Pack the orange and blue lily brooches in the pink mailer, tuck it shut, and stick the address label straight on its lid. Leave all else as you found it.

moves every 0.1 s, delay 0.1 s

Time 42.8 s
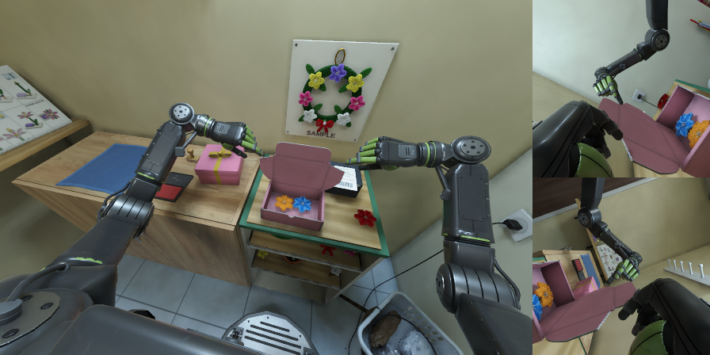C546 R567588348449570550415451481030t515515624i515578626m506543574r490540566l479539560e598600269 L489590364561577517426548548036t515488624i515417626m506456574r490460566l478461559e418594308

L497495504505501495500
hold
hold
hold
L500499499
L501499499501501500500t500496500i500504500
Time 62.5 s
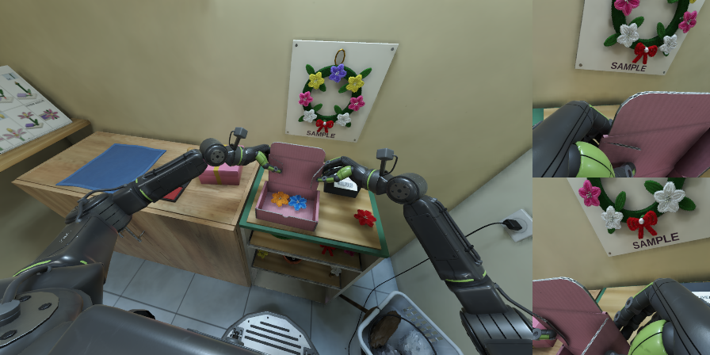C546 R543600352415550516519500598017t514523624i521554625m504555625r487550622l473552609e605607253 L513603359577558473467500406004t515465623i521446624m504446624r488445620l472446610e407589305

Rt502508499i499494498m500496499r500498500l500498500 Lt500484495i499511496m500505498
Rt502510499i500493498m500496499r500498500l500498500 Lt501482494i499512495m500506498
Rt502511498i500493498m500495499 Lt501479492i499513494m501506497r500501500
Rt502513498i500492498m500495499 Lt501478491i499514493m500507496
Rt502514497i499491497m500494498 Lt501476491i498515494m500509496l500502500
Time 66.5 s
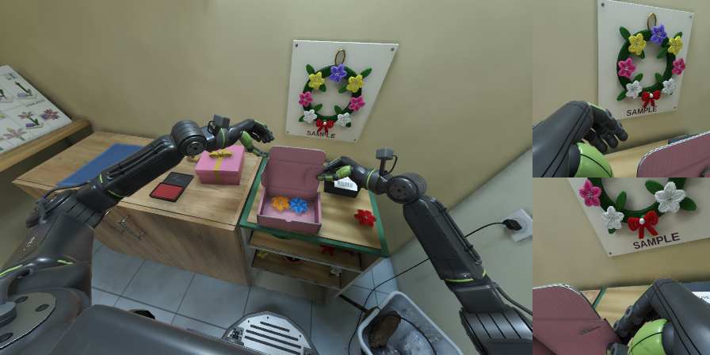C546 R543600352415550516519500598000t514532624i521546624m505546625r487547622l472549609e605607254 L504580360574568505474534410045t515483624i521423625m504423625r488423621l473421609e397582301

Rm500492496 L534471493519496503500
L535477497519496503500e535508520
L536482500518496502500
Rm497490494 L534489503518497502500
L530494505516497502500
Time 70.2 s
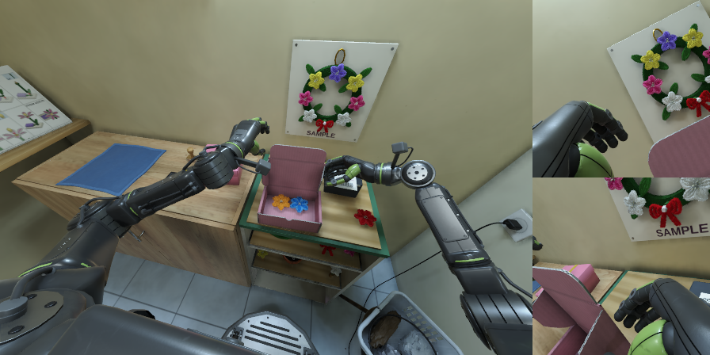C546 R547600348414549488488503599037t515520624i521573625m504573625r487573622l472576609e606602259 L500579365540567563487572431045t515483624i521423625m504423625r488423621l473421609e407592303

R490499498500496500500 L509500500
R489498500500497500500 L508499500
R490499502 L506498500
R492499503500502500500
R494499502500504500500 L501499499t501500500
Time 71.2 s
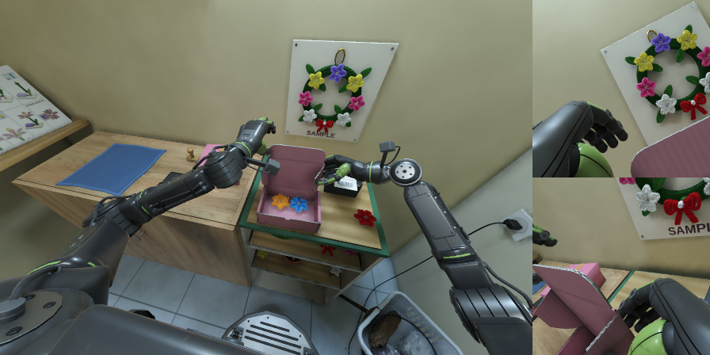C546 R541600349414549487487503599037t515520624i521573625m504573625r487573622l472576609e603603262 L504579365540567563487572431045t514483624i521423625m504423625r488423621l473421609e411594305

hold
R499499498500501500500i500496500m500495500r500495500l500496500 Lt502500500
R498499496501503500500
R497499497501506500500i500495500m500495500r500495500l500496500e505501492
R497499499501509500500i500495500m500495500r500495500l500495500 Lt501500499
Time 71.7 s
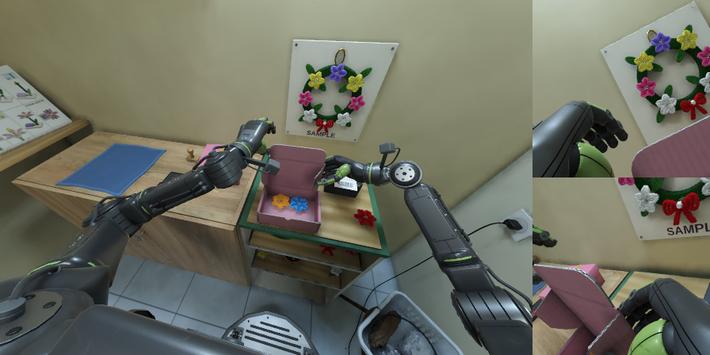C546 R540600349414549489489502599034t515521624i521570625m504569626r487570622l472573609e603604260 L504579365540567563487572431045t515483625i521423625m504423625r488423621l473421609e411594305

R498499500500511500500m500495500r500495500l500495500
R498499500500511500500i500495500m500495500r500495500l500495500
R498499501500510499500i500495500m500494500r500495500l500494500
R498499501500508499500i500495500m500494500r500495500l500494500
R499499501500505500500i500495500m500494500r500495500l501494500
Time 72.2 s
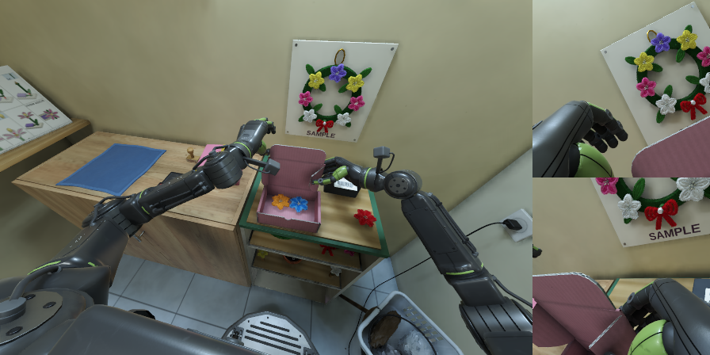C546 R539601350414550506509502600026t515521624i521562625m504561626r487562622l472565610e605605256 L504579365540567563487572431045t515483624i521423625m504423625r488423621l473421609e411594305

R499499501500503500500i500495500m500499499r500495500l501494500
R499499501i500495500r500495500l500494500
R499499501i500495500r500495500l500494500 Lt501500501
Rt500509499i500497499m500498500r500496500
Rt501521496i500493497m500494499r500498499
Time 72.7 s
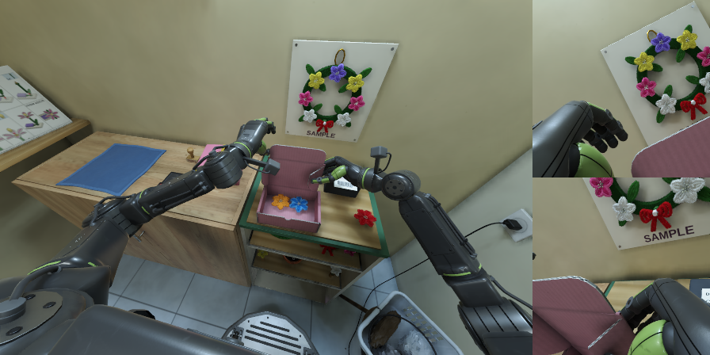C546 R539601351414550510512502599023t515520625i521556626m504559625r487555622l472555610e605605256 L504579365540567563487572431045t515483624i521423625m504423625r488423621l473421609e411594305

Rt502532490i499488494m500492497r501496498
Rt503529490i499486494m501493497r501495498
Rt502521492i499484493m501492497r501497499l500498500
Rt501516494l500497500 Lt499500500
Rt501511497i500488496m500495499
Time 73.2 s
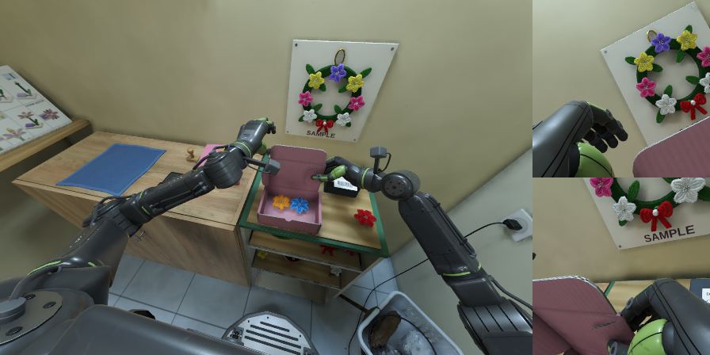C546 R539601351414550510512502599002t516535622i520552624m505552623r488552621l472553610e605605256 L504579365540567563487572431045t516483625i521423625m504423625r488423621l473421609e411594305

Rt501512496
L498499499t500496500i500504500m500504501r500504500l500504500
Rt501517495i498487495m500494498l500498500 L490498501t500491498m500501500
L481497502499501499500t500497499m500503500
L476499503493504497500t500490498i500505499m500503499
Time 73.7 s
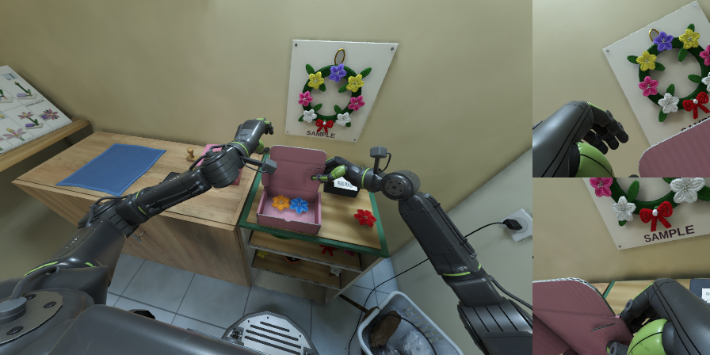C546 R539601351414550510512502599002t516534623i521551625m504551624r488551620l472551610e605605256 L502579365540567563487572431039t515480625i521426625m504426625r488425621l473424609e410594304

Rt502518494i501486494m500493497 L476502503487507495500t500502501i500501500m500499500e467476489
L479504501483509494500t500493499i500504499m500501500e469473489
L483507499481511493500t500505501i500498501
Rt502520493i503486494 L487511497481511492500
Rt503523491i502484493m502493496 L490513496480511492500
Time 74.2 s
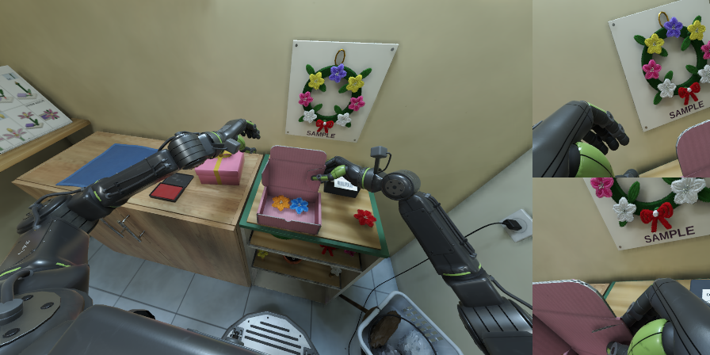C546 R539601351414550510512502599002t514533624i517550625m503550625r488551620l472549610e605605256 L492582366553576539482555418030t515474624i521430625m504427625r488426621l473425609e395583298

Rt503526490i502483492m502492496 L493514494480511493500i500499500
Rt503527489i501482492 L495515494480511493500
Rt501520493i499487495m500493497 L496516494480511493500
Rt500518493i498488495 L498517494480511492500
Ri497489495 L503516493480511492500
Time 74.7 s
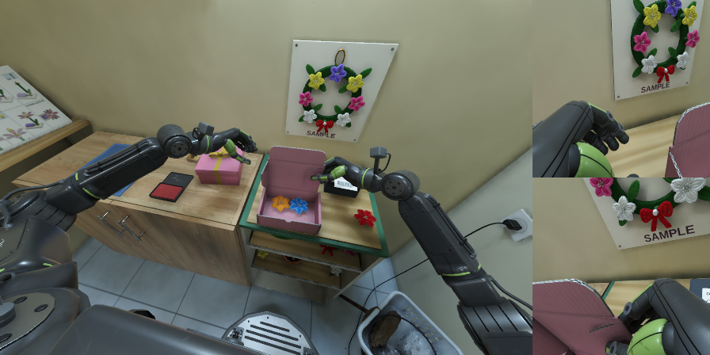C546 R539601351414550510512502599002t516533624i524549625m505550625r488551620l472549610e605605256 L489592362567574494468522408037t515479624i521427626m504428625r488427621l473425609e389576295

Rm500493496 L507517492480511493500
L512515492483510494500
L516514492486508495500
L519511492492507497500
L519508493497505499500
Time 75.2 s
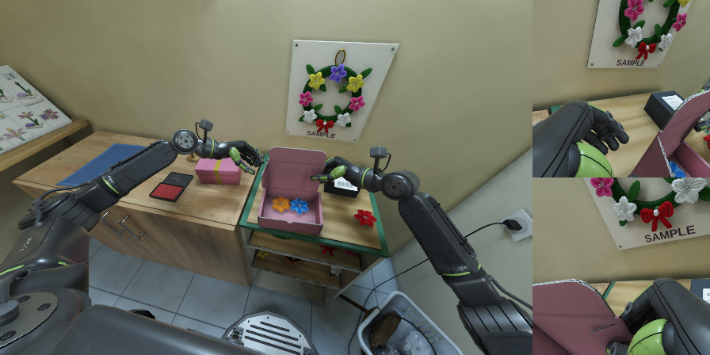C546 R539601351414550510512502599002t515533624i521549625m504550625r488551620l472549610e605605256 L494600357571559461453498412037t515479624i521427626m504428625r488427621l473425609e395582299

L516504494
L512501495500501500500
L511500496500502500500
L511499496500503500500
L511499497500503500500
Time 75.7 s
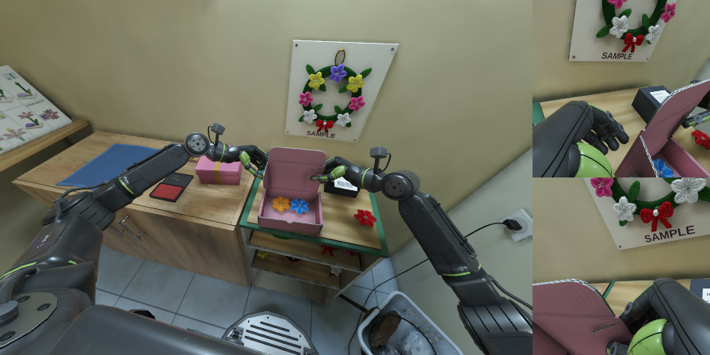C546 R539601351414550510512502599002t515533624i521549625m504550625r488551620l472549610e605605256 L501602354569558456448497415037t515479624i521427626m504428625r488427621l473425609e400585302

L511499498501503500500
L510499499
Rt501518494m501492495 L509499499
L506499499
hold
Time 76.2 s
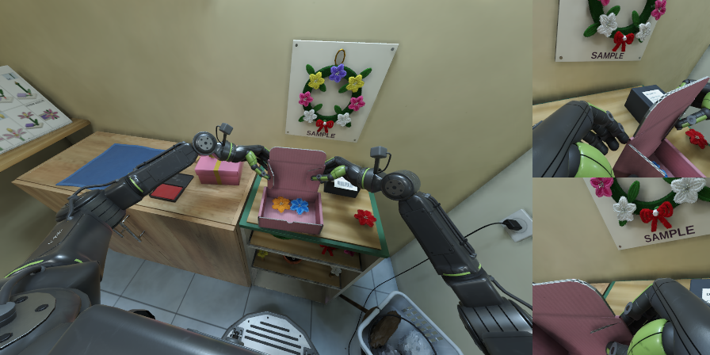C546 R539601351414550510512502599002t515533624i521549625m504550625r488551620l472549610e605605256 L506602354567558454445498416037t515480624i521427626m504428625r488427621l473425609e404586305

hold
Lt500499500
Li500506500m500504501r500505500l500505500
L500499495
L500500492i500506500m500505500l500505500
L500500493500496500500i500506500m500506500r500505500l500505500
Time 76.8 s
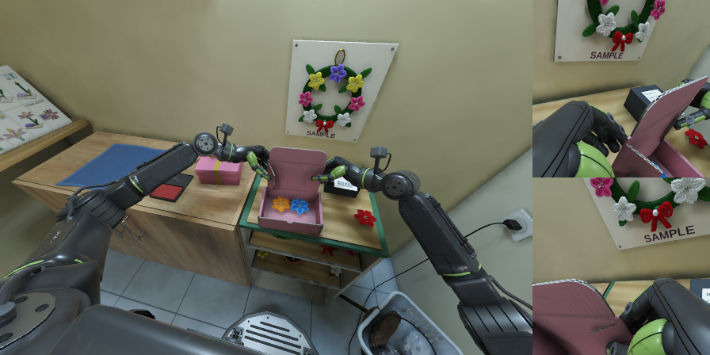C546 R539601351414550510512502599002t515533624i521549625m504550625r488551620l472549610e605605256 L506602353568558454445498416033t515479624i521432626m504431626r488431621l473429609e404586304

L501500497500491500500i500506500m500506500l500505500
L502499499500489500500i500501500m500505500r500504500l500505500
L503499499500489500500m500506500r500505500l500505500e492492498
R501499500 L503499500500490501500m500506500l500504500
L503499501500491501500m500506500r500505500l500504500
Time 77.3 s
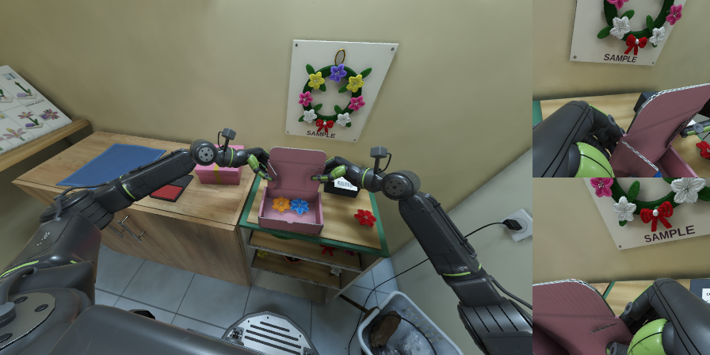C546 R539601351414550510512502599002t515533624i521549625m504550625r488551620l472549610e605605256 L507602352573558465458497409027t515479624i521436626m504438626r488436621l473435609e400584302

R501499501 L503499501500492500500m500506500r500505500l500504500
R502499501m501491494 L503499502501493500500m500506500r500505500l500504500
R502499501 L504499503t501493499i500504499m500502499r500505500l500504500
R503499502 L505499504500498500500t501484497i499508498m500502498
R503499503 L504499505500500500500t502481496i499509498
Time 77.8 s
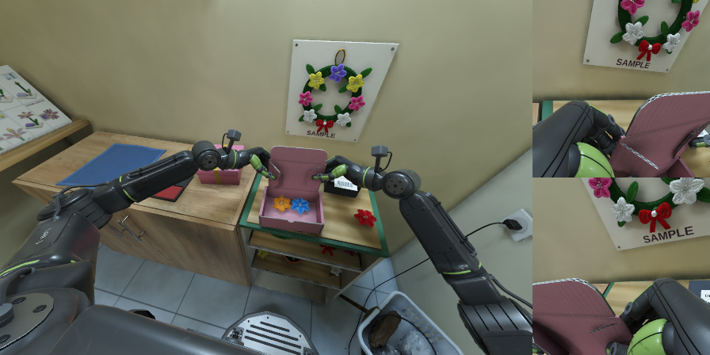C546 R540601352414550510512502599002t515533624i521549625m505549624r488551620l472549610e605605257 L509602355577559475470498404022t515478624i521437625m504445626r488444622l473442609e400583303

R503499503 L504499505500501500500i499507498m500505498r500502500l500502500
R504499503 L504498505500502500500t500490498i500505499m501508497r500503500l500503500
R504499503 L504498505t500491498i500506498m501510496
R504499503 L504498505500501500500t500489497i500506498
R504499502 L504499505500502500500
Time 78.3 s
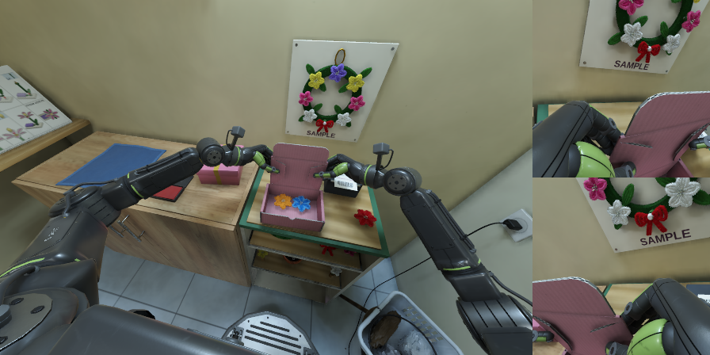C546 R541601354414550510512502599002t516533624i521549625m505549624r488551620l472549610e605604258 L511602357577559473469498405003t516465622i520446623m504448624r488448622l473445609e403583305

R504499502 L504499504t500487496i500506499m500509497r500503500l499503500
R503499502 L503498504500501500500i500507498
R502499502 L502498503l500503500
Lt500484494m501509495
R501499500 L501499500t500481493i499508497
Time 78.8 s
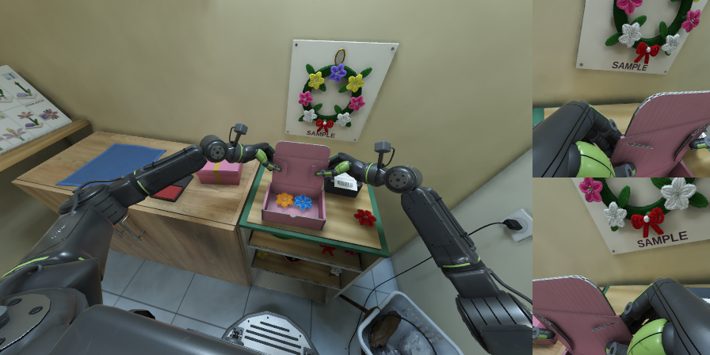C546 R543601356414550510512502599002t516533624i521550625m505549624r488551620l472549610e605604259 L513602360576559471466497406002t516465623i521448623m503450625r488450622l472449609e406584307

Lt500483494i499507497
Lt500481493i499508497m502509495
Lt501478491i500509495m502510494r500501500
Lt501482494i500508497m501508496
Rt500517495i499490496r500501500 Lt500494498i500503499m500503498r500501500
Lt500501500i500499500m499499500r500499500l500499500
Lt500503500i500497500m500497500r500496500l500496500
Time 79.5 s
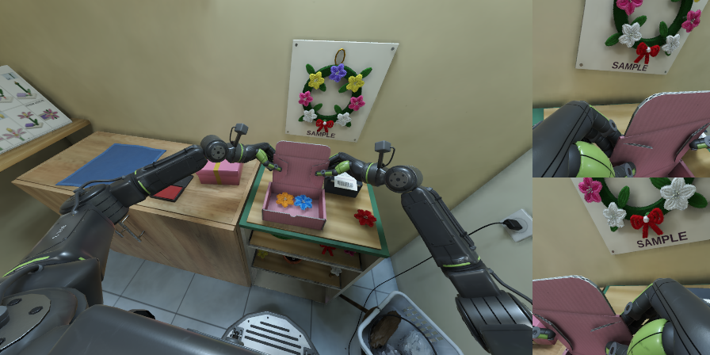C546 R543601356414550510512502599002t516533624i521550625m505549624r488551620l472549610e605604259 L513602360576559472467497406002t515465623i520448624m503450625r487450622l473449609e406584307

Lt500505500i500495500m499495500r500494500l499494500
Lt500517500i500480501m499480499r500475501l500477500
Lt500522500i500476501m500471499r500479500l499479501
L500499499t500522500i500482501m501480500l500483500
Lt500516499r500492499l500490499
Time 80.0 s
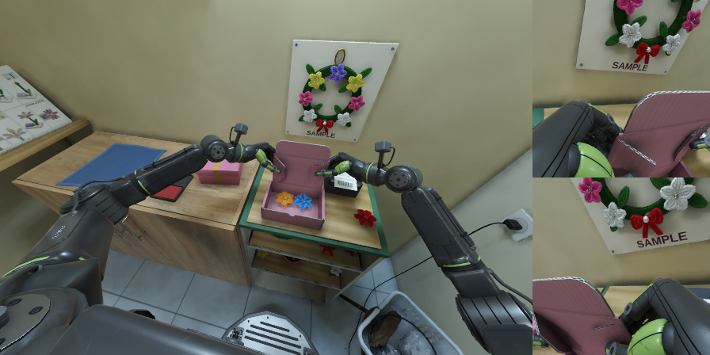C546 R543601356414550510512502599002t516532624i521550625m505549624r488552620l472549610e605604259 L513602360576559471467497406035t515481624i520431625m502432625r487431623l472430610e406584307

hold
Lt500503500
Lt501499500m501501500
Lt501497501i501500500
Lt501495501
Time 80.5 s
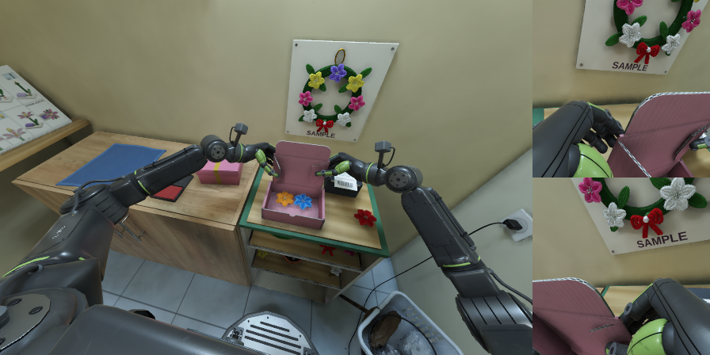C546 R543601356414550510512502599002t516532624i521549625m505549624r488552620l472549610e605604259 L513602360576559471467497406059t515496623i520423625m503422625r487423622l472421609e406584307

Lt500494501
Lt500493501
Lt500493500
Lt500493500
Lt500494500
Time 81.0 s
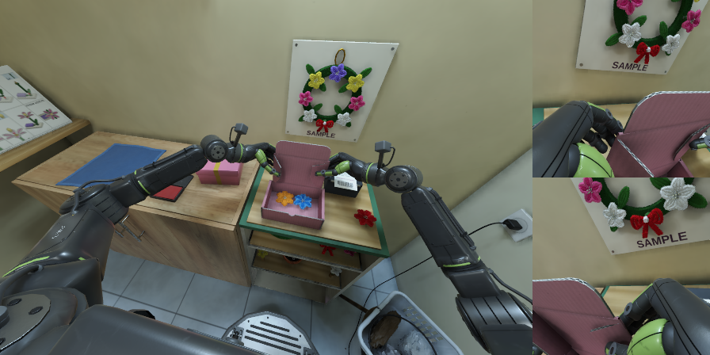C546 R543601356414550510512502599002t516532624i521550625m505549624r488552620l472549610e605604259 L513602360576559471467497406053t515491624i521423625m504423625r487423622l472421609e406584307

hold
hold
hold
L499498499
L493497501
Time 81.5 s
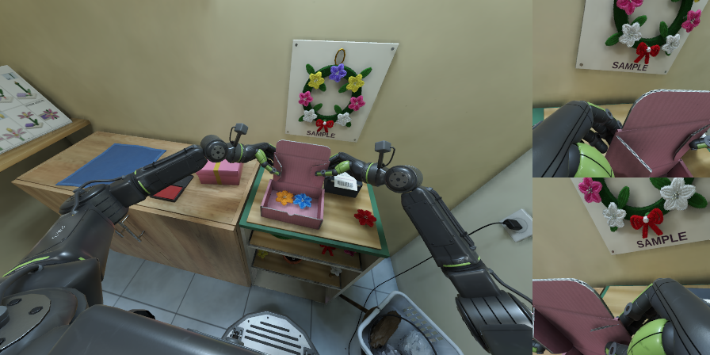C546 R543601356414550510512502599002t516532624i521550625m505549624r488552620l472549610e605604259 L513602360576559471467497406047t515486624i521423625m504423625r487423622l472421609e406584307

L485494502
L476491503
L470488504501500500500t500501500
L470485504504500500500t500499500
L475482503507498501500
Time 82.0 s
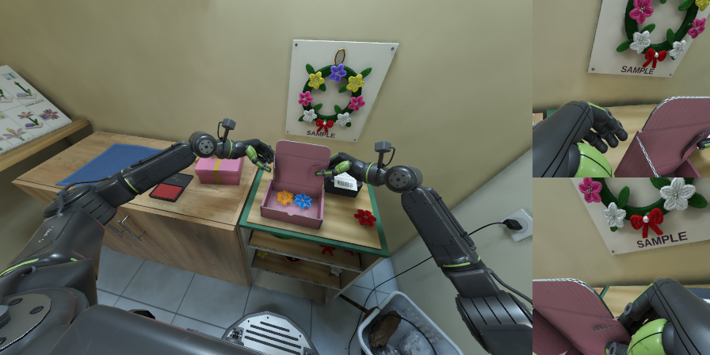C546 R543601356414550510512502599002t516532624i521549625m505549624r488552620l472549610e605604259 L504599362576559472467498406046t515484624i521423625m504423625r487423622l472421609e401582304

L490476499512496503500
L505471495515495504500
L518468492516495504500
L525467492516495504500
L530467492517495504500
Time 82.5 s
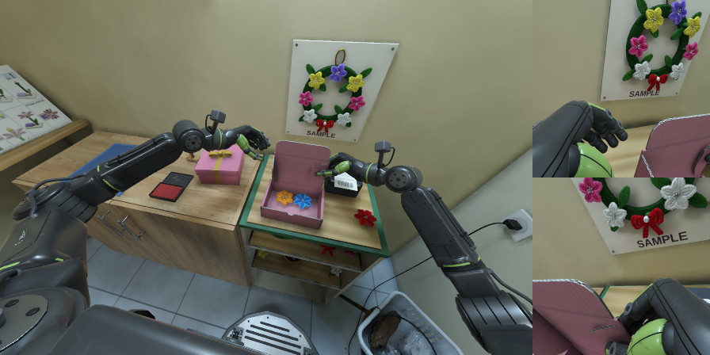C546 R543601356414550510512502599002t516532624i521549625m505549624r488552620l472549610e605604259 L501587363574567491473517405045t515484624i521423625m504423625r487423622l472421609e396577302

L532467493517495504500
L533470494517495504500
L534473497517495503500
L534479501517495503500e535503519
L533484504517495503500
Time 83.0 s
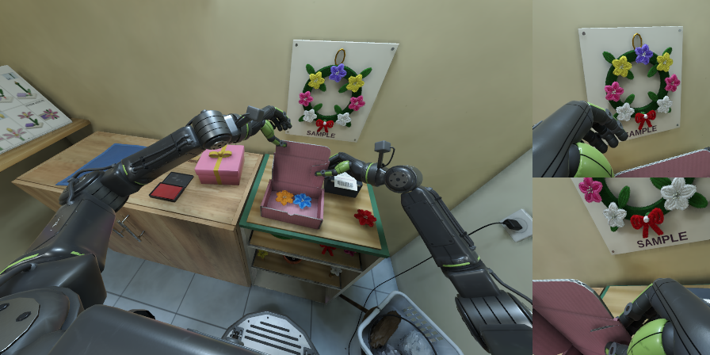C546 R543601356414550510512502599002t516532624i521549625m505549624r488552620l472549610e605604259 L517570361569570519480545413045t515484624i521423625m504423625r487423622l472421609e410578312

L532491506517496503500
L529496507516496503500
L523499506512497502500
L516500504509498501500
L508500502
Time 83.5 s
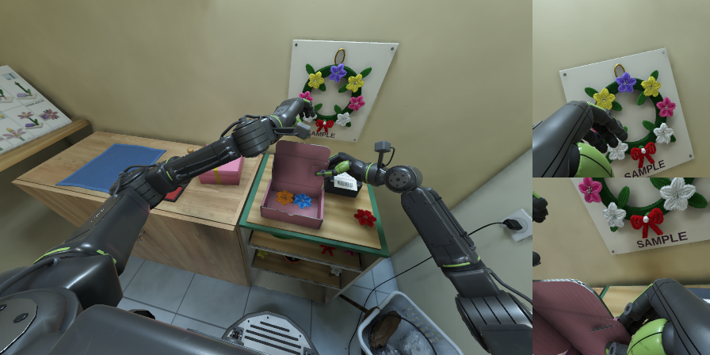C546 R543601356414550510512502599002t516532624i521549625m505549624r488552620l472549610e604604259 L533566365564564543483567427045t515483624i521423625m504423625r487423622l472421609e427582318

L502499500502499500500
L499499499
hold
hold
hold
